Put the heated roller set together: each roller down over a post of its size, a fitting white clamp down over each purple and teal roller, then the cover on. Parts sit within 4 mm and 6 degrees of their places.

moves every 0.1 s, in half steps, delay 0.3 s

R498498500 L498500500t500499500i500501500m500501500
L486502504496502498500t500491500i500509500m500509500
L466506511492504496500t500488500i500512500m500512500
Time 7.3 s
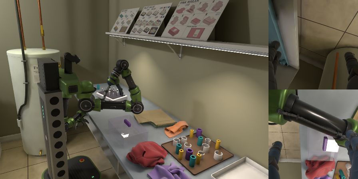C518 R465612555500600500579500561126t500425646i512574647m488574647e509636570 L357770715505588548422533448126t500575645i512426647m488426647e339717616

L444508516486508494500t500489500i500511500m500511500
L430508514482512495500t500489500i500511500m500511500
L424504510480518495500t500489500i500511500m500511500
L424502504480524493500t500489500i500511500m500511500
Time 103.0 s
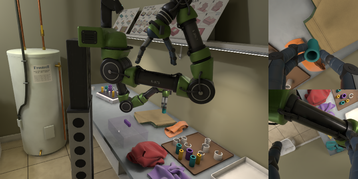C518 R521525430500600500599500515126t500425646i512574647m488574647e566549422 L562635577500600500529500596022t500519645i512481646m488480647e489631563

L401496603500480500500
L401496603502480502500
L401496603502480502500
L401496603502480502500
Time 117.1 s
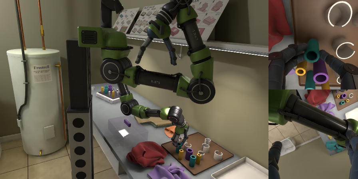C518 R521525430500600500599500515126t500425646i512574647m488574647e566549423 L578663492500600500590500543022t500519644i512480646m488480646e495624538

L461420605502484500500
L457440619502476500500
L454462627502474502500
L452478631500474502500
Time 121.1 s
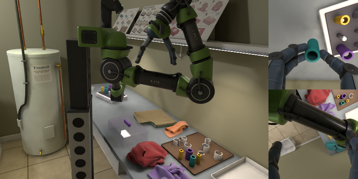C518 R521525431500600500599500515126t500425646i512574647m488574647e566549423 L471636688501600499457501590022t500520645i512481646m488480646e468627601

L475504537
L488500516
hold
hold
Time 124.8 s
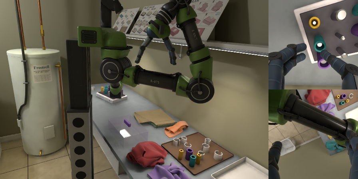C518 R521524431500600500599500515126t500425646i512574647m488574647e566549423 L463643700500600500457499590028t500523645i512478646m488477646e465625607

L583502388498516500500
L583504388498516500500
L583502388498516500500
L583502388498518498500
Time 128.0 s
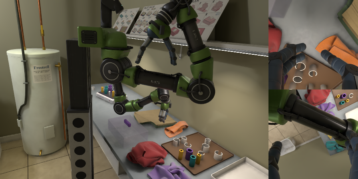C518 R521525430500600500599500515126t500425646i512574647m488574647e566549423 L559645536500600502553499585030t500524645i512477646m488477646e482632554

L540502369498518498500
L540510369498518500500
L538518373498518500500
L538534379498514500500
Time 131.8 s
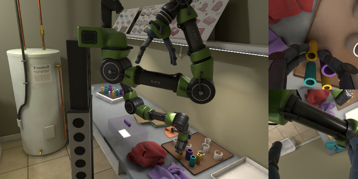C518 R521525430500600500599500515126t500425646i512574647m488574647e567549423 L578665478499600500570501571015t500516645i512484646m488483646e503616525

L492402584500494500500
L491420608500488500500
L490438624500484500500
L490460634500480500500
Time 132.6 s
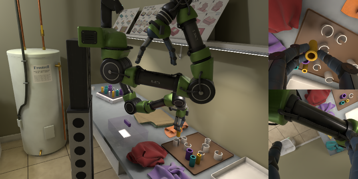C518 R521525430500600500599500515126t500425646i512574647m488574647e567549423 L576639503500600499564501577015t500515645i512484646m488483646e502621535

L486496640502482500500
L482496641502482500500m500508497
L480496641500482500500
L478496641500482500500
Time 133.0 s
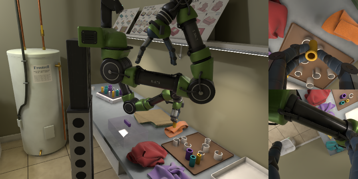C518 R521525430500600500599500515126t500425646i512574647m488574647e566549423 L575637527500600499555501584015t500515645i512484646m488483646e499625546

L478496639502482500500
L476494639502482500500
L472496639502482500500
L468494637502480500500
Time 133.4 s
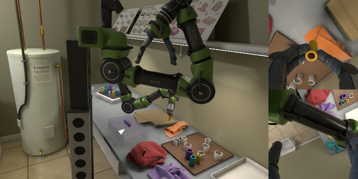C518 R521525430500600500599500515126t500425646i512574647m488574647e566549422 L572637551500600499546501589014t500515645i512484646m488483646e494629555

L466496637502480500500
L462496635502480500500
L458496635502480500500
L452496631500480500500
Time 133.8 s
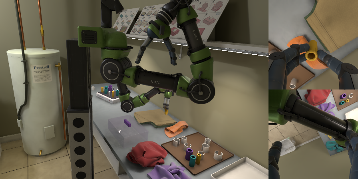C518 R521525430500600500599500515126t500425646i512574647m488574647e566549422 L568636575500600499535501594014t500515645i512484646m488483646e491630563

L448494630500478500500
L444494628502480500500
L440494628502480500500
L434496624502480500500
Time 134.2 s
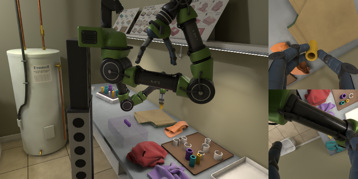C518 R521525431500600500599500515126t500425646i512574647m488574647e566549422 L561635598500600499524501597014t500515645i512484646m488483646e488631569

L430494622502478500500
L425494618502478500500
L421494616502480502500
L417496612502480502500
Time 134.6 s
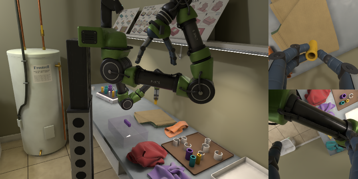C518 R521525431500600500599500515126t500425646i512574647m488574647e566549422 L551635620500600499512501599014t500515645i512484646m488483646e486631575

L413496611502480500500
L409496607502480500500
L407494607502482500500
L407494605502482502500
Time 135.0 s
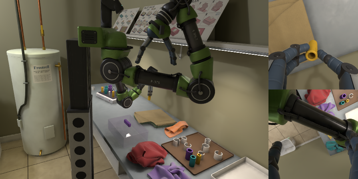C518 R521525431500600500599500515126t500425646i512574647m488574647e566549422 L538634640500600499499501600014t500515645i512484646m488483646e484631581

L405494603500482500500
L403496599500482500500
L401496599500484500500
L399496597502484502500
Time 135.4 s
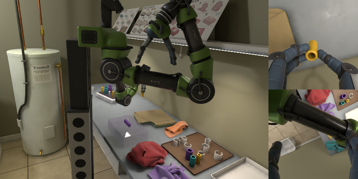C518 R521525431500600500599500515126t500425646i512574647m488574647e566549422 L522633658500600499488501599014t500515645i512484646m488483646e481630588

L397494597502484502500
L395494593502484500500
L395494593502484500500
L395496591502484500500
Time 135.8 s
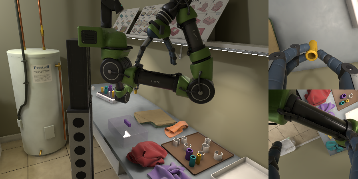C518 R521525431500600500599500515126t500425646i512574647m488574647e566549422 L505633676500600499478501598014t500515645i512484646m488483646e478628597

L395496591502486502500
L395496591502486502500
L395496591502486500500
L397498593502484500500
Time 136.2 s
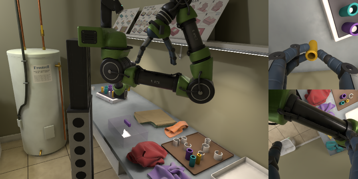C518 R521525431500600500599500515126t500425646i512574647m488574647e566549422 L487632692500600499469501595014t500515645i512484646m488483646e474624607

L399502595502484500500
L403506599502486500500
L409512601502490500500
L417518602t500494498m500508497
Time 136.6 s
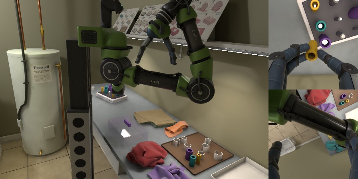C518 R521525431500600500599500515126t500425646i512574647m488574647e566549422 L469632708500600499460501592014t500515645i512484646m488483646e468618618

L427522600
L444520584
L462516561
L481508533
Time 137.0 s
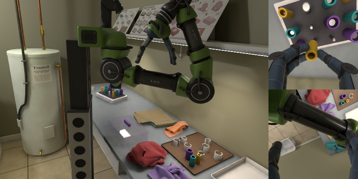C518 R521525431500600500599500515126t500425646i512574647m488574647e566549423 L453634726500600499454501589014t500515645i512484646m488483646e462608630

L492502514
hold
hold
hold
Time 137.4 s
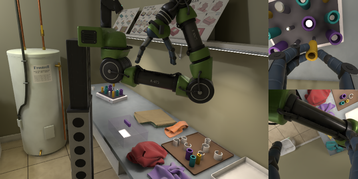C518 R521524431500600500599500515126t500425646i512574647m488574647e566549423 L445638738500600499454501589015t500516645i512485646m488483646e458599638

hold
hold
L500496496
L500496494
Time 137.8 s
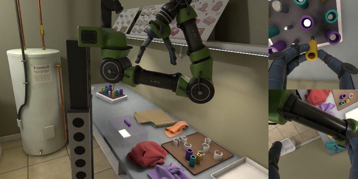C518 R521525431500600500599500515126t500425646i512574647m488574647e566549423 L445638739500600500454500589015t500516645i512485646m488483646e458599639

hold
hold
hold
L498510498
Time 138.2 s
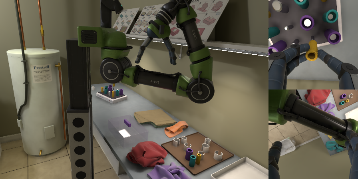C518 R521525431500600500599500515126t500425646i512574647m488574647e566549423 L445637738500600500454500589015t500516645i512485646m488483646e458599638

L498520498500498500500
L498530496
L498534496
L498544498
L498550498
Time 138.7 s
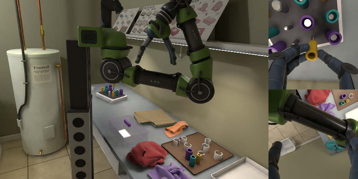C518 R521525431500600500599500515126t500425646i512574647m488574647e566549423 L445639738500600500454500589015t500516645i512485646m488483646e458599638

L498552498
L498548498
L498536498
L498522498
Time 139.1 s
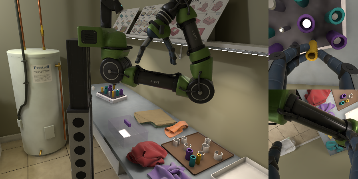C518 R521525431500600500599500515126t500425646i512574647m488574647e566549423 L445646738500600499453501589015t500516645i512485646m488483646e458600637

L498510498
hold
hold
hold
